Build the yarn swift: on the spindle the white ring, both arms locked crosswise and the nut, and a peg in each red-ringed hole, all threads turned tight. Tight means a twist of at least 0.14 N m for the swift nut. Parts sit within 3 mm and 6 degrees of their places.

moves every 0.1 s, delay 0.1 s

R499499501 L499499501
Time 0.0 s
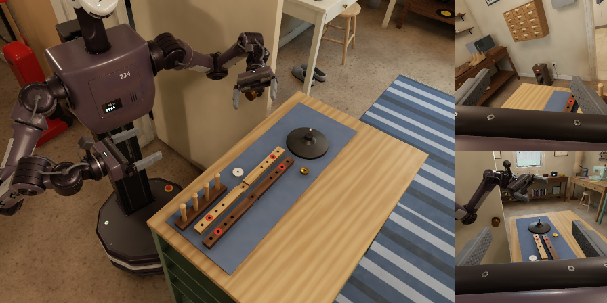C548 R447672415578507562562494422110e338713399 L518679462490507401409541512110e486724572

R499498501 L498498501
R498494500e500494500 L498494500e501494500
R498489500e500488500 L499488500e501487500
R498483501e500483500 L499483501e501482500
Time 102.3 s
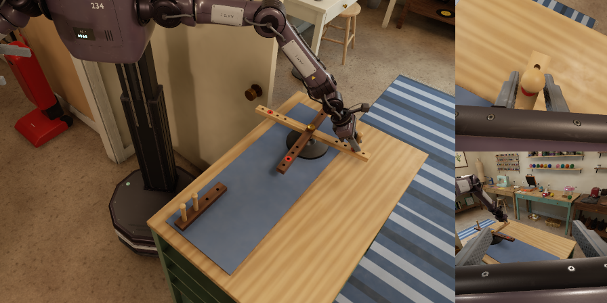C548 R376622427599507491491494401110e286663491 L617742476557580481469500405033e528629502

L456485503500505500500
L449490497500508500500
L447495492500510500500
L447498489500511500500
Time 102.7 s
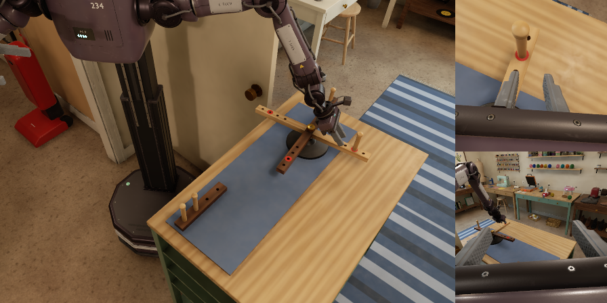C548 R376622427599507491491494401110e286663491 L596736476556580476461500408033e526610501

L447501486500513501500
L447502484500514501500
L447502483500514500500
L448503483500514500500
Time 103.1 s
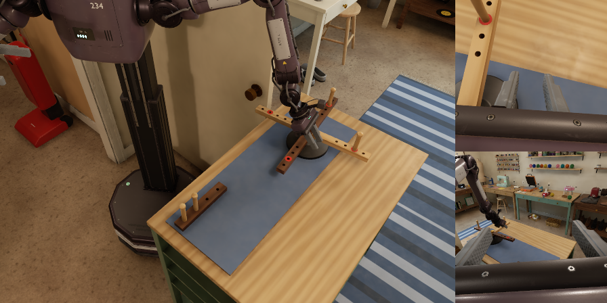C548 R376622427599507491491495401110e286663491 L576737471551580468446500416033e525606500

L448504483500515501500
L448504482500515501500
L448505482500516500500
L448506482500516500500
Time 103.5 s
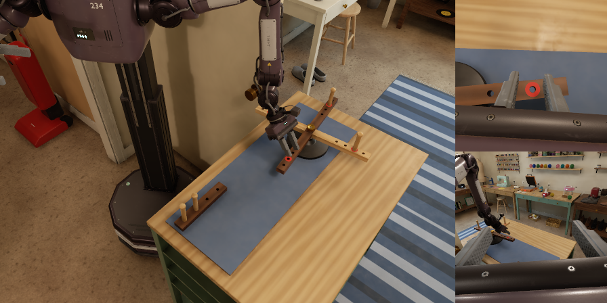C548 R376622427599507491491494401110e286663491 L553738463542580458429500430033e525606499

L448506482500516501500
L448506480500516501500
L448507481500515500500
L448506480500515500500
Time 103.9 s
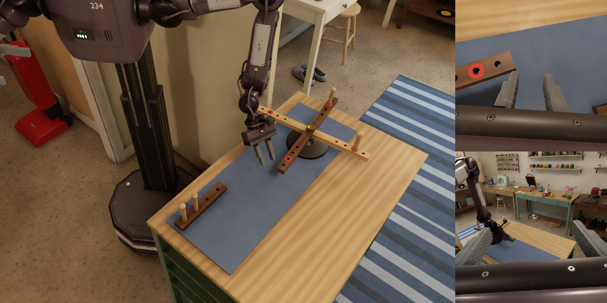C548 R376622427599507491491495401110e286663491 L530741454530581449414500449033e526610499

L448506480500515501500
L449507480500515501500
L449508479500515500500
L450508479500514500500
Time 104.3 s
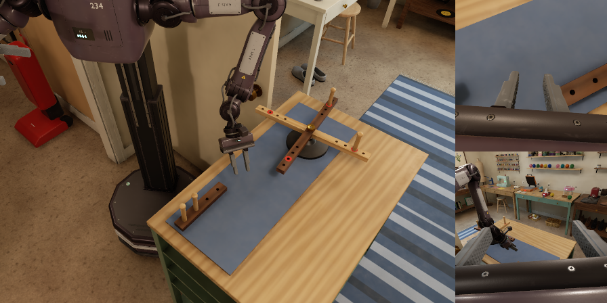C548 R376622427599507491491494401110e286663491 L508745445518581444405500470033e528619500

L451509479500513500500
L451509478500512500500
L453510476500511501500
L458510475500509501500
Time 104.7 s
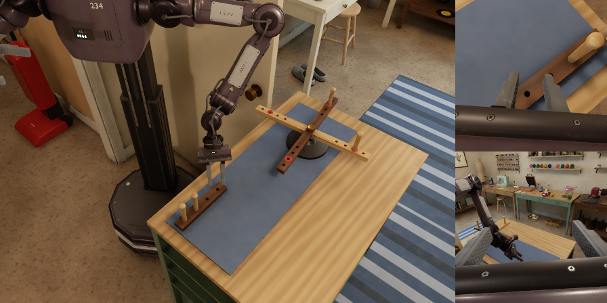C548 R376622427599507491491494401110e286663491 L486749435506581442401500490033e528634501

L468511476500507500500
L479512477500504500500
L490512478
L497511480e492518492
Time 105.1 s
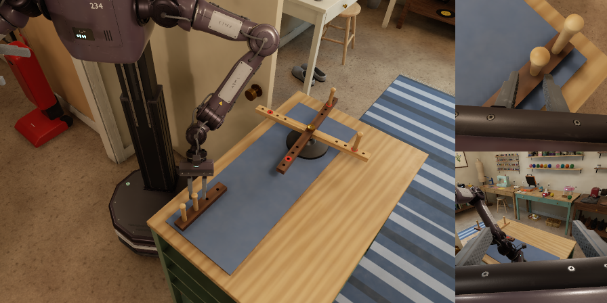C548 R376622427599507491491495401110e286663491 L471755423500581441400500500033e523652499

L500508485
L500504491
L500501497
hold
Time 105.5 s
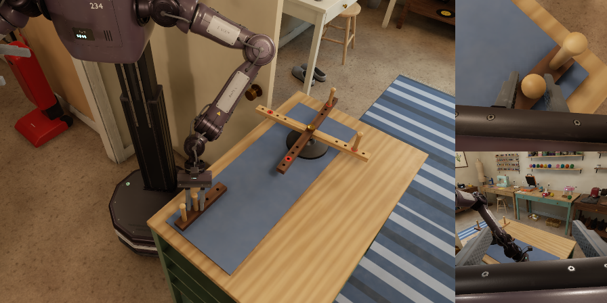C548 R376622427599507491491495401110e286663491 L471758417500581441400500500033e522656497

hold
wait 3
L500500501
L501500501
hold
